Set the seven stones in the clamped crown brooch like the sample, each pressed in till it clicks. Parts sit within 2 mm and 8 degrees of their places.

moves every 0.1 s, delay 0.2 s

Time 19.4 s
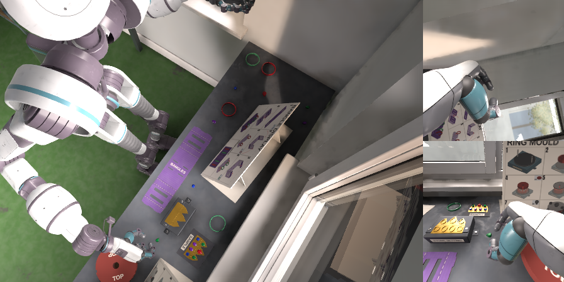C574 R439846247538585537569501428012t524535633i526581635m508554593e314784317 L525746444519466408402486485012t524464633i526419635m509446593e382801479

hold
R500501500
R500500500500500500500
hold
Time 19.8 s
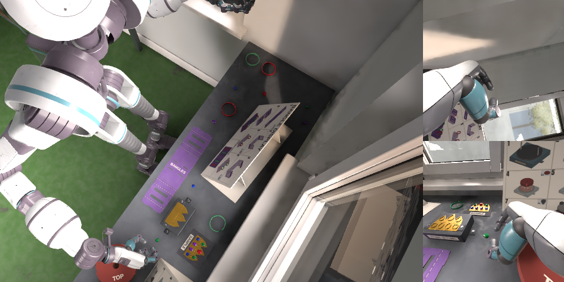C574 R440848245537583542574500433012t524535633i526581635m508554593e314783310 L525746444519466408402486485012t524464633i526419635m509446593e382801479

hold
hold
hold
R507499506
R513500510
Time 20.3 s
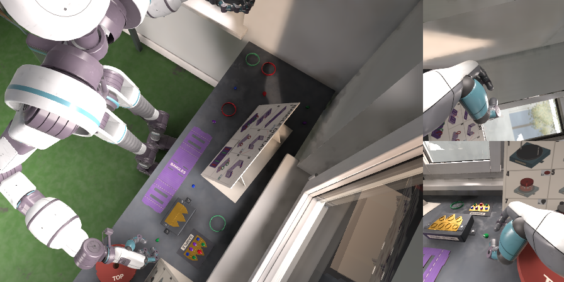C574 R440848245537583542574500433012t524535633i526581635m508554593e314783310 L525746444519466408402486485012t524464633i526419635m509446593e382801479

R517502510500499500500
R517505507
R512510503500499500500
R506515501
